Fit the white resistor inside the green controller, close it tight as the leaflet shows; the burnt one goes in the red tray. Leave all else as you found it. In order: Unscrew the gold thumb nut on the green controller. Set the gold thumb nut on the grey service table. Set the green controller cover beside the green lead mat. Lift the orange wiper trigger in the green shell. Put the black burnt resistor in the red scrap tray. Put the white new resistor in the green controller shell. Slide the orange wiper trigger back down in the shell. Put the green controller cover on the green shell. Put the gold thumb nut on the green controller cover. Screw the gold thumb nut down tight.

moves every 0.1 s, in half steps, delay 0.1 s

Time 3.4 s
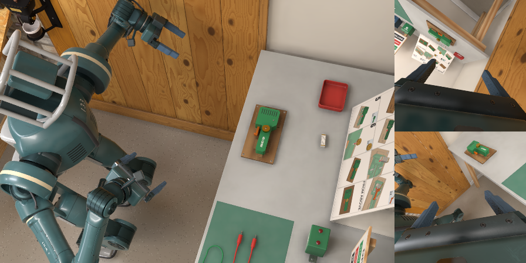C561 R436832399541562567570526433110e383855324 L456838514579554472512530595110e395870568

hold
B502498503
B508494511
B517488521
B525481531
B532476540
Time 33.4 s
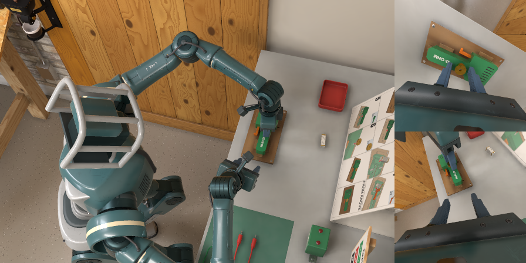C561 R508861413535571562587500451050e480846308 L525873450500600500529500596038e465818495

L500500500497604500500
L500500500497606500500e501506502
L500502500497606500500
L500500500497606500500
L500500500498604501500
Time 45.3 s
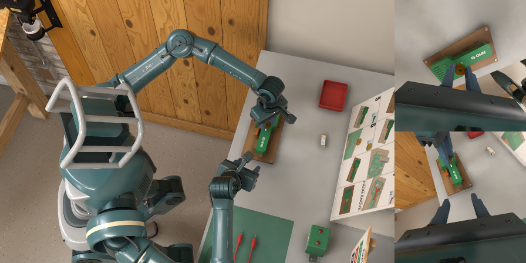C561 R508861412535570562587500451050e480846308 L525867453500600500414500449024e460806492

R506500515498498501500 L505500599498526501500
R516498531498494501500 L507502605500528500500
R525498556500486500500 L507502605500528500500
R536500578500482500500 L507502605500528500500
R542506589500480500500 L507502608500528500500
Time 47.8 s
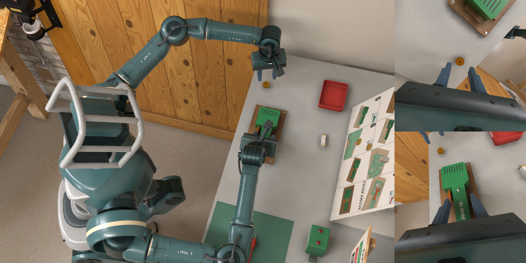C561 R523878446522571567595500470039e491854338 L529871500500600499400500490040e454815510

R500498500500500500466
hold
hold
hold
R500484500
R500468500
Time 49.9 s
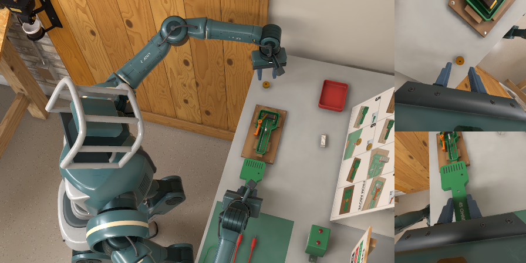C561 R507879397521571567595500470031e466854292 L529870500500600499400500490040e454815510

R500528500
R500514500
hold
hold
R502504499500500500517
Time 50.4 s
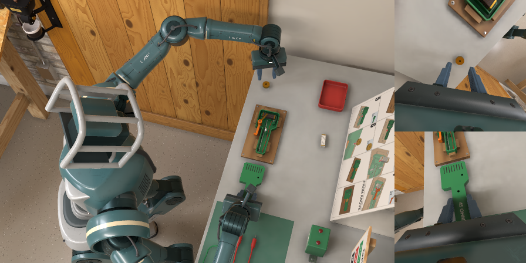C561 R507883397521571567595500470031e465855292 L529870500500600499400500490040e454815510

hold
hold
hold
R500496500
R498488494
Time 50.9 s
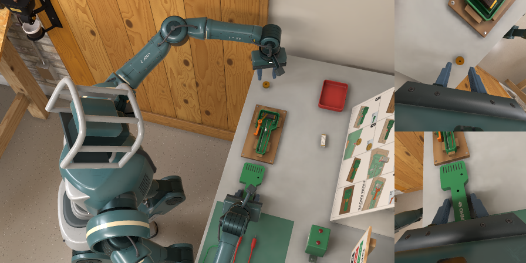C561 R507884397521571567595500470048e465855292 L529870500500600499400500490040e454815510

R495474486
R492454476
R489438473500500500486
R495438496500502500500
R503446530498504501500
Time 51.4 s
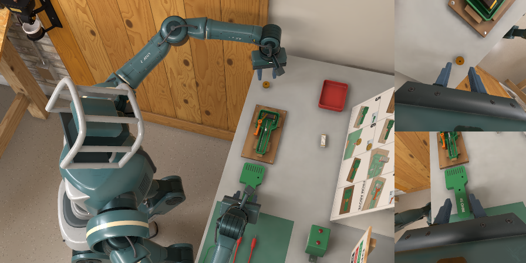C561 R505871393522571567595500469034e463851290 L529870500500600499400500490040e454815510

R512468569496506501500
R519486594496506501500e581490587
R521496607497508502500e578490596
R520498605497508502500
R520500605497508502500
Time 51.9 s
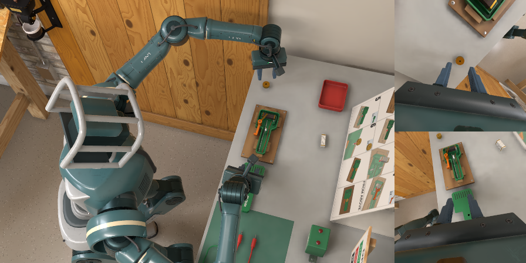C561 R510866417524574563593500463034e483848312 L529870500500600499400500490040e454815510

R520502605497508500500
R521502607497508500500
R520504605498508501500
R519504601498508501500
R517504595497508500500
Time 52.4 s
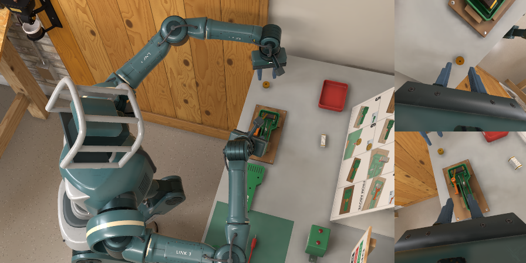C561 R516867445528576558590500457034e493846341 L529870500500600499400500490040e454815510

R514504572497506500500
R511502544500504500500
R507502520
hold
R500500500
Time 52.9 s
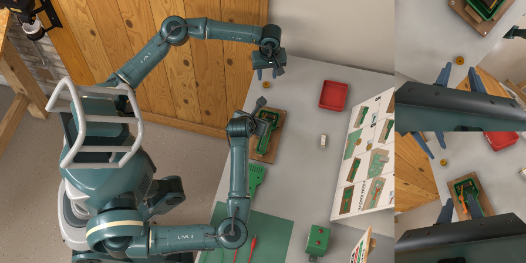C561 R518868457530577557589500454034e493844353 L529870500500600499400500490040e454815510

hold
hold
R502514506500502500492
R506528511500504500500
R509538516500504500500
R509538516
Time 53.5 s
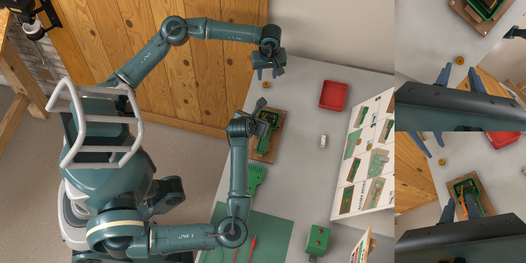C561 R520873459531577556588500452026e493847355 L529870500500600499400500490040e454815510

R506534515500502500500
R504526509500502500474
R504512505
R501504502
hold
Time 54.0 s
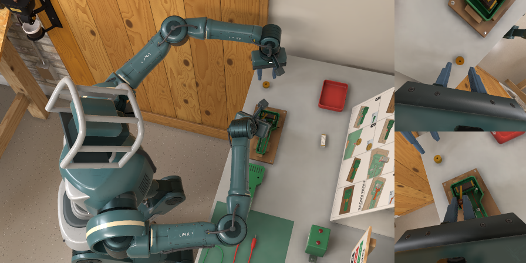C561 R521878461531577556587500451013e493849357 L529870500500600499400500490040e454815510

hold
R500494500
R500486500
R501480502500502500500
R501480502500506500500
R502488499500518500500
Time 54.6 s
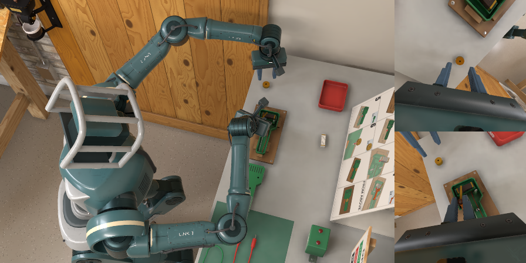C561 R521875461532577555586500449013e493847358 L529870500500600499400500490040e454815510

R502496499500530500500
R502500499499534498500
R502500499499536498500
R502500499500538500500
R503500498500538500500
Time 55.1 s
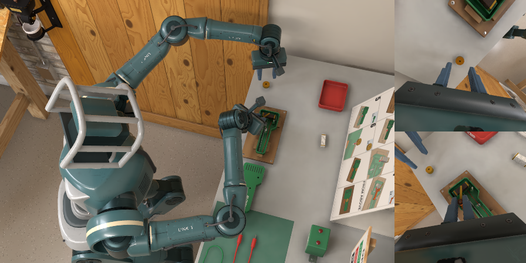C561 R521874461548577542566500425013e492845364 L529870500500600499400500490040e454815510

R503502498500538500500
R503502498500536500500
R503500498500536500500
R502500499500536500500
R502506499499526498500
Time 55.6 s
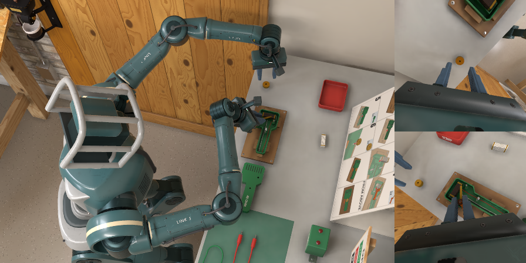C561 R521874460560577523536500407013e490843373 L529870500500600499400500490040e454815510

R502510499499514498500
R502508499500506500500
hold
hold
R502502499500500500513
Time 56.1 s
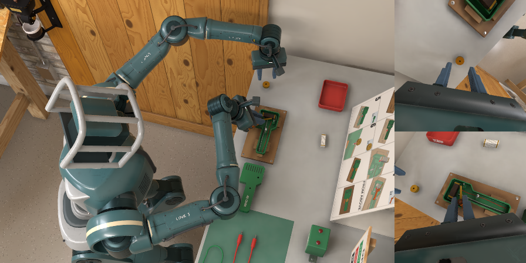C561 R521876460561577519530500405013e489843375 L529870500500600499400500490040e454815510

hold
R500500500
hold
R498496501
R494488499
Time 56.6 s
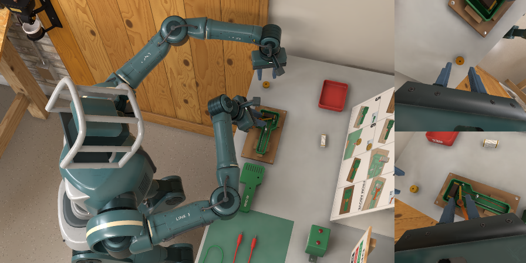C561 R521876460561577519530500405026e489843375 L529870500500600499400500490040e454815510

R489478498500498500532
R488468497498492501500
R490466497495484504500
R498476501495474506500
R506492505493468508500
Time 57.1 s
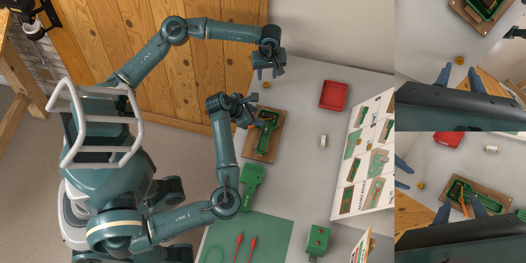C561 R519868460557579524541498409055e490839373 L529870500500600499400500490040e454815510

R512500506493466508500
R513500508495464506500
R512500506496466505500
R512500506496466505500
R512500506496464505500
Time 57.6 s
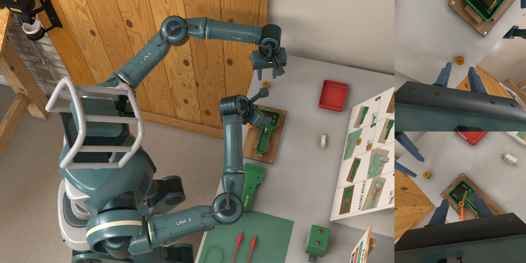C561 R523868461542583536568497427058e491840369 L529870500500600499400500490040e454815510

R512500506498464504500
R512500506500464503500
R510500507501464502500
R510498507501464502500
R511498504501464502500
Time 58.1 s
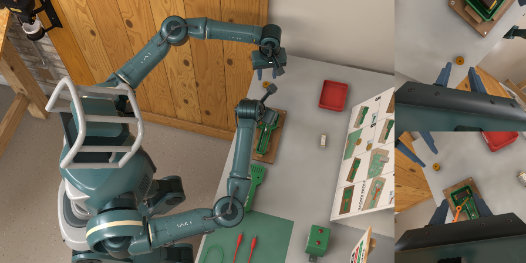C561 R526868463525585547589499454058e491842368 L529870500500600499400500490040e454815510

R508500504503470500500
R505500504503478500500
hold
R501498502
R500500500500500500500
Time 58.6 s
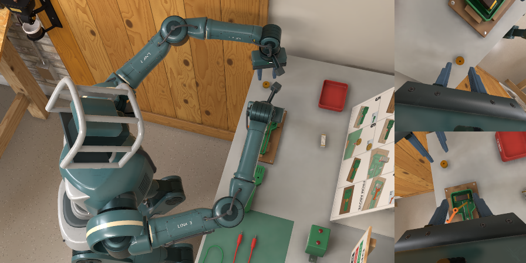C561 R527868464516584552595500470058e491843369 L529870500500600499400500490040e454815510

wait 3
R504512505
R504526509
R505538514
R505542514
R504536512
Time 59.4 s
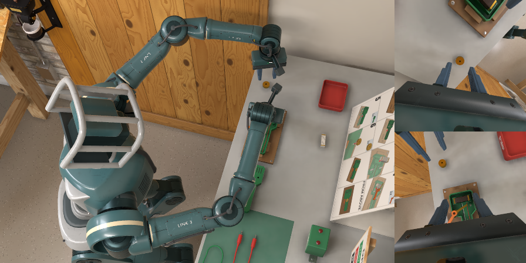C561 R528874466516584552595500470058e490846371 L529870500500600499400500490040e454815510

R502526509500500500460
R502514506500500500460
R501504502500500500460
R500500500500500500490
R500500500500500500490
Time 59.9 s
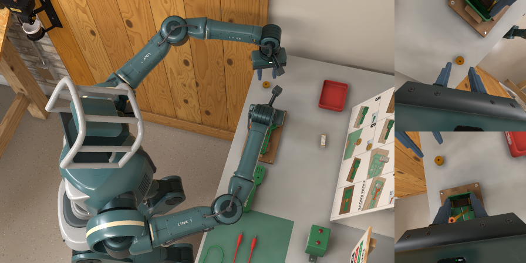C561 R529879468516584552595500470045e490847372 L529870500500600499400500490040e454815510

R500500500500500500490
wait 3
R500486500 L491498492
R500470500 L477494483
R499454498 L455490467
R498448491500502500500 L438486452
R497458467499508498500 L426484443e453466523
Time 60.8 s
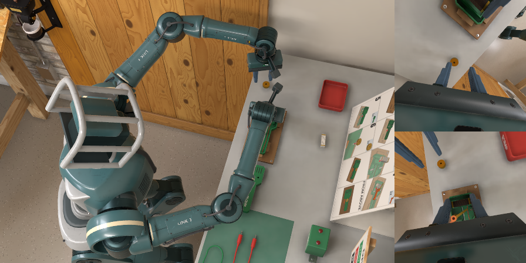C561 R528872467516584552595500470045e490843372 L522869495500600499400500490040e448811515

R496474438498516501500 L422484441501500502500
R495486411497520502500 L420484438
R493492398497522502500 L420486438
R491498392497526502500 L419492436
R489498390497526502500 L419496436
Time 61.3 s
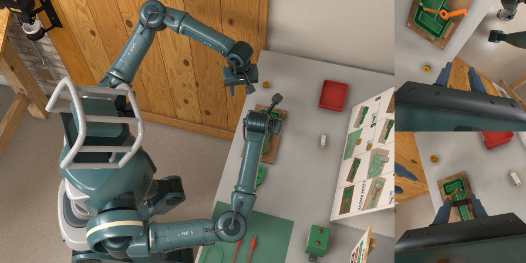C561 R527866446524585547589500454045e493843350 L500865479500600500400500490040e436804519

R491498392498524501500 L420498438
R491498392498524501500 L420500438
R489500390498526501500 L424500440500500500500e484478495
R489502390497526500500 L430500445
R489502390499526498500 L449502459
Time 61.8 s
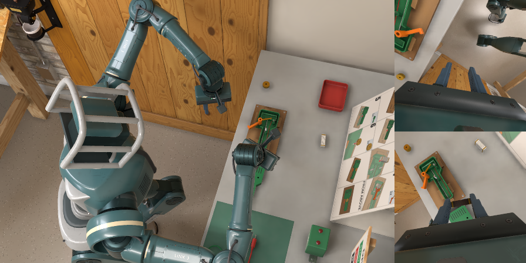C561 R523865417534585539575500434045e489844324 L478866462501600500400501490040e431799519

R491502392500526500500 L468502474
R493504392500524500500 L486500488
R492504390502524499500
R490504394502524499500 L500500500
R490502404502524499500
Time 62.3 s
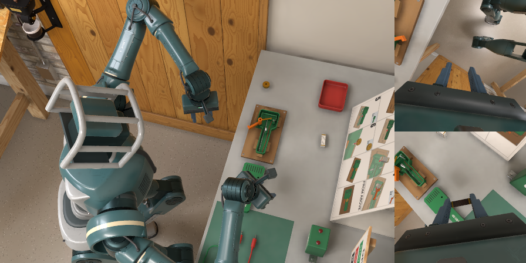C561 R520866387544584531558500418045e475845301 L472866457500600500400500490040e431798519

R494502429500518500500
R496502455500510500500
R499500478
hold
hold
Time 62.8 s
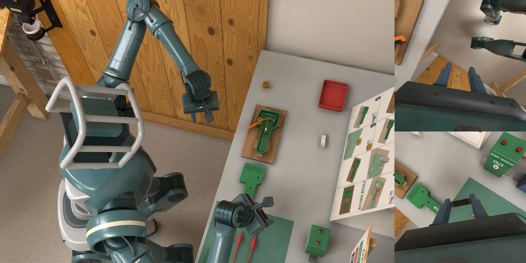C561 R519866373548584526548500413045e468845293 L472866457500600500400500490040e431798519

hold
B501502504
B505507515
B510514531
B515521546
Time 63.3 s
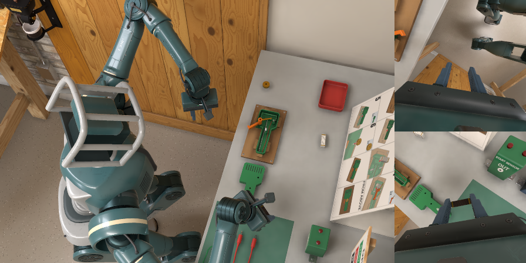C561 R522866382546584529552500415045e474845300 L471866464500600500401500486040e427798524

B519527557
B521530565
R498500501499502498500 B521531569
B521531567
R500500500500500500500 B519528561
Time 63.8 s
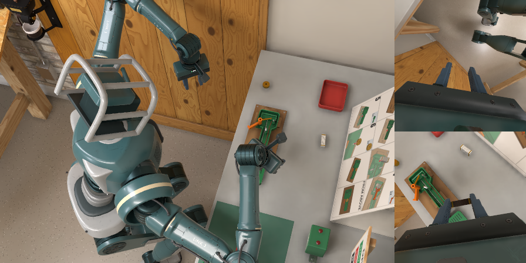C561 R531866432539584538571499429045e505845340 L462866499500600500407500462040e405798546

B516524552
B512517539
R498498497 B508510524
hold
hold
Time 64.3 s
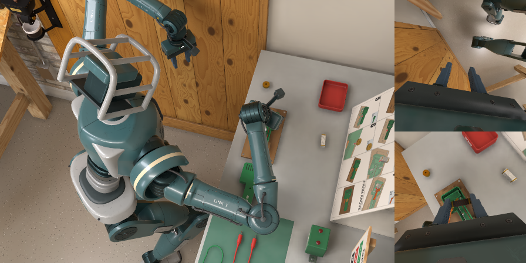C561 R531866458533584542579499439045e516845364 L454866516500600499413500451040e391798555

hold
hold
hold
hold
R512500506500502500500
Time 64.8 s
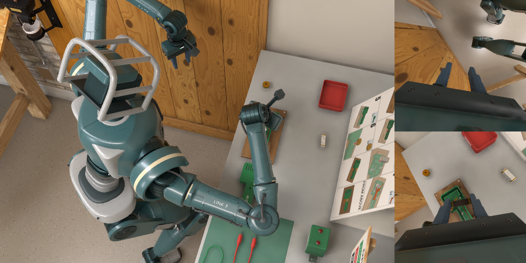C561 R531866457533584543579500439045e516845363 L454866515500600500413500451040e392798555

R525498513500506500500
R548498527500512500500
R568496536500518500500
R580496542498520501500
R587496545500520500500
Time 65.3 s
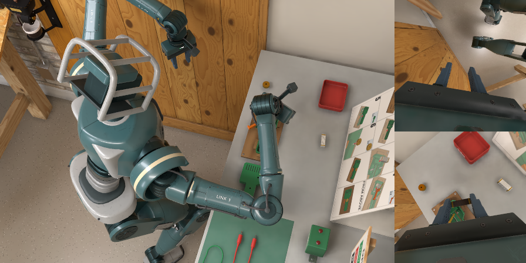C561 R545865465537585538571500430045e520845374 L454866515500600500413500451040e392798555

R591498547502522499500
R588498546502522499500
R589500548502522499500
R588502546502522499500
R584504544500520497500
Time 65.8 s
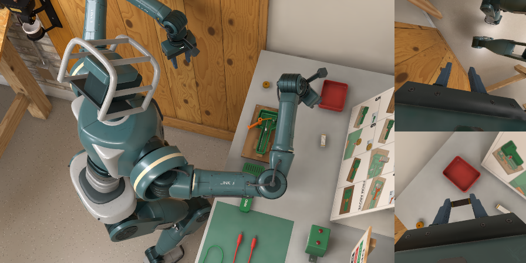C561 R569866477544585530556500417045e523844393 L454866515500600500413500451040e392798555

R576502540500518497500
R556502530500514497500
R536500518503510498500
R518500507
hold
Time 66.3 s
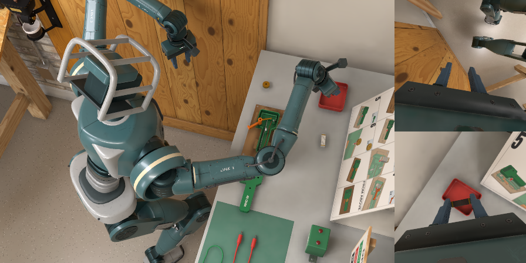C561 R583866484548584525546500411045e522841406 L454866515500600500413500451040e392798555

hold
hold
R502512503
R508526507
R513544510
R516552511
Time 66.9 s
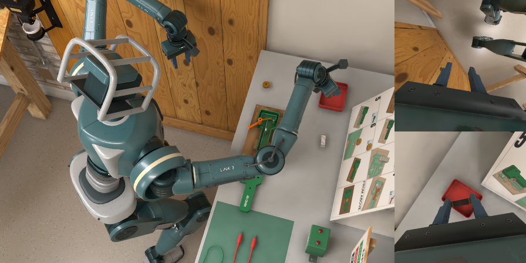C561 R584870485548584525546500411045e522844408 L454866515500600500413500451040e392798555

R513550510
R510538507
R509528506
R508522504
R504512502
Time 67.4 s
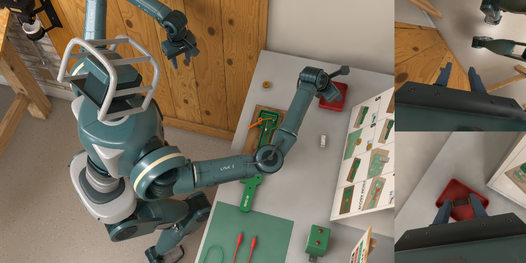C561 R587881487548584525546500411045e521848410 L454866515500600500413500451040e392798555

hold
hold
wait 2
R500500500500500500510
R500500500500500500508
hold
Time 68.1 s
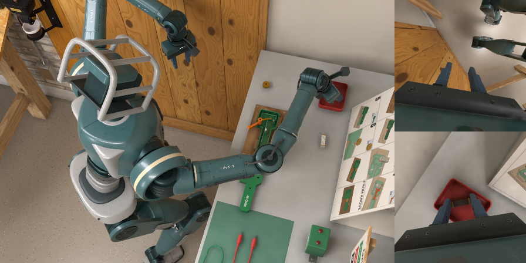C561 R587882487548584525546500411051e521848410 L454866515500600500413500451040e392798555

hold
R500498500
R496488498
R492476496
R487456492
R480442487500502500510
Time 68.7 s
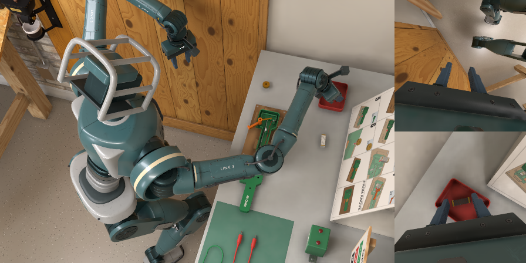C561 R586879486548584525546500411053e522846409 L454866515500600500413500451040e392798555

R474442469498510501500
R473452451500518503500
R474472437500526503500
R477490427498532504500
R478500424498534501500
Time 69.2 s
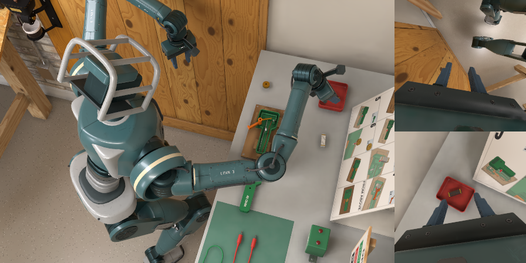C561 R579866474551584517532501405063e523842398 L454866515500600500413500451040e392798555

R476504423498534501500
R476506423498536501500
R476506423500536500500
R478508424499534498500
R478510429499532498500
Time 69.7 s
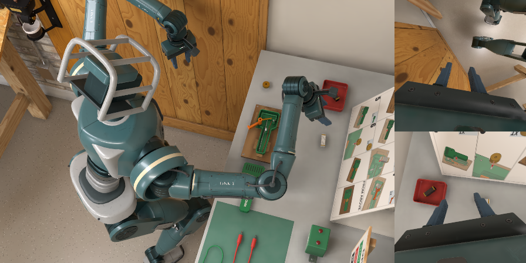C561 R572867454554584501500501400063e522844384 L454866515500600500413500451040e392798555

R483508445500526500500
R489506463500518500500
R494504482
hold
hold
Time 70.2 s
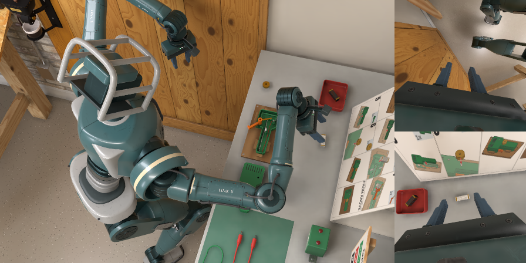C561 R569868443554584491483501401063e521845378 L454866515500600500413500451040e392798555

R500500500
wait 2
R503510500
R507524500
R512540499
R514548499500502500500e498510494
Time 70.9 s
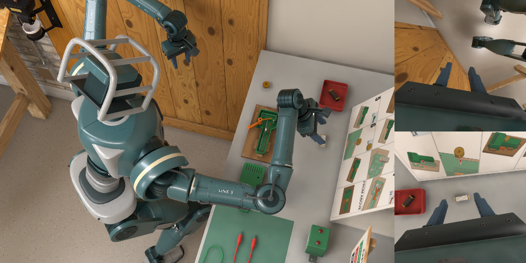C561 R570873443554584491483500401063e521847378 L454866515500600500413500451040e392798555

R513544498
R512536499
R509530498
R507522500500500500460
R504510499500500500460
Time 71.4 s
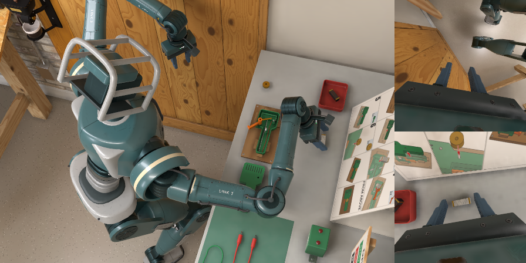C561 R573883442554584491482500402063e520849377 L454866515500600500413500451040e392798555

R502502499500500500460
R500500500500500500460
R500500500500500500460
R500500500500500500490
R500500500500500500490
R500500500500500500490
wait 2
R496488501
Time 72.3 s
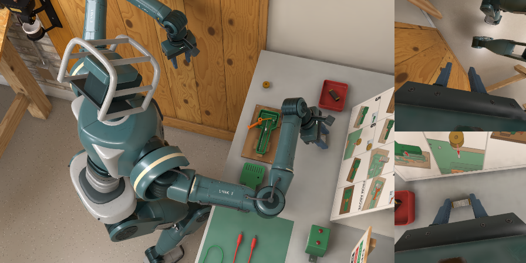C561 R573883442554584490482500402045e520850377 L454866515500600500413500451040e392798555

R491474502
R484456502
R478442504500498500500
R470440507498492501500
R461446512500484503500
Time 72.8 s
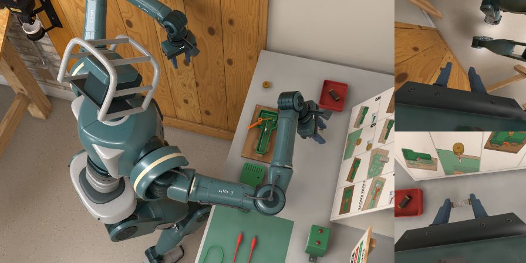C561 R568871443554584492485500401045e521845378 L454866515500600500413500451040e392798555

R446464518500464507500
R433484524499446508500
R426494528498436507500
R423498531501432504500
R419502532501430502500
